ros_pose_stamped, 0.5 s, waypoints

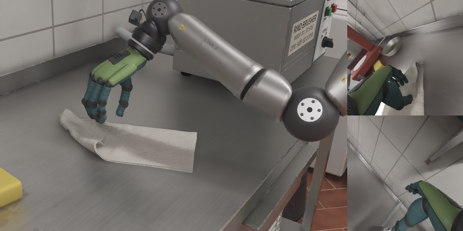R 663 -40 1239, 0 0 -100, 100 2 0, 96, tips 15 -12 123, 21 106 124, 4 106 125, -13 107 122, -28 104 102. L 637 327 905, 0 2 -100, -73 -68 -1, 33, tips 15 -23 124, 21 -70 126, 4 -72 125, -13 -71 122, -28 -73 110. Camera 288 1147 1313, 23 -88 -42, -96 -28 7
right_pose: {position: {x: 0.6626, y: -0.0397, z: 1.2386}, orientation: {x: 0.700, y: 0.714, z: 0.000, w: 0.000}}
right_gripper: {position: 0.0960}
right_thumb: {thumb_x: 0.0149, thumb_y: -0.0120, thumb_z: 0.1231}
right_index: {index_x: 0.0211, index_y: 0.1056, index_z: 0.1242}
right_middle: {middle_x: 0.0039, middle_y: 0.1063, middle_z: 0.1253}
right_ring: {ring_x: -0.0126, ring_y: 0.1067, ring_z: 0.1216}
right_little: {little_x: -0.0282, little_y: 0.1044, little_z: 0.1022}
left_pose: {position: {x: 0.6367, y: 0.3266, z: 0.9046}, orientation: {x: -0.917, y: 0.398, z: 0.001, w: 0.008}}
left_gripper: {position: 0.0326}
left_thumb: {thumb_x: 0.0154, thumb_y: -0.0234, thumb_z: 0.1244}
left_index: {index_x: 0.0208, index_y: -0.0704, index_z: 0.1256}
left_middle: {middle_x: 0.0041, middle_y: -0.0716, middle_z: 0.1254}
left_ring: {ring_x: -0.0129, ring_y: -0.0715, ring_z: 0.1217}
left_little: {little_x: -0.0278, little_y: -0.0729, little_z: 0.1096}

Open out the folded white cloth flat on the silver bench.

left_pose: {position: {x: 0.6467, y: 0.3313, z: 0.8790}, orientation: {x: -0.916, y: 0.401, z: -0.003, w: 0.013}}
left_gripper: {position: 0.0421}
left_thumb: {thumb_x: 0.0154, thumb_y: -0.0188, thumb_z: 0.1244}
left_index: {index_x: 0.0208, index_y: -0.0745, index_z: 0.1253}
left_middle: {middle_x: 0.0041, middle_y: -0.0746, middle_z: 0.1253}
left_ring: {ring_x: -0.0129, ring_y: -0.0753, ring_z: 0.1217}
left_little: {little_x: -0.0277, little_y: -0.0780, little_z: 0.1095}
